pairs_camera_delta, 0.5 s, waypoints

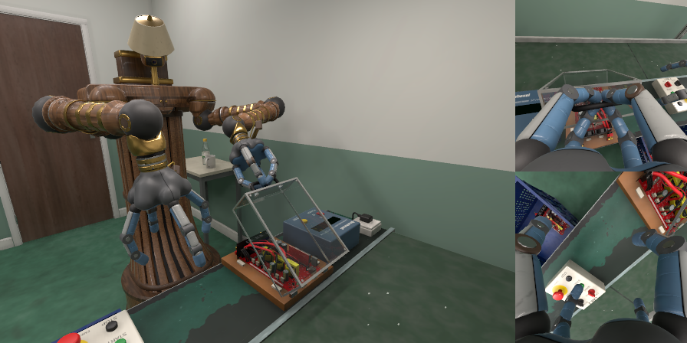R -196 164 599, 14 95 27, 67 11 -73, 195, tips 0 -118 175, 85 0 179, 0 122 172, -70 0 179. L 20 36 762, 38 70 -61, -35 -50 -79, 6, tips 0 13 174, 11 0 171, 0 -13 172, -15 -1 175. Camera 500, -2 -97 -26

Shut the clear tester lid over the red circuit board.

R: position x=-1 y=-1 z=+0 rotation rx=-0.1 ry=+0.2 rz=-0.4 thumb thumb_x=+0 thumb_y=-1 thumb_z=+0 index index_x=+0 index_y=+0 index_z=+0 middle middle_x=+0 middle_y=+1 middle_z=+0 ring ring_x=+0 ring_y=+0 ring_z=+0 | L: position x=-52 y=+72 z=+81 rotation rx=+0.4 ry=-0.1 rz=+0.4 grip=-6 thumb thumb_x=+0 thumb_y=-3 thumb_z=-1 index index_x=-4 index_y=+1 index_z=-2 middle middle_x=+0 middle_y=+4 middle_z=-1 ring ring_x=+10 ring_y=+0 ring_z=-5
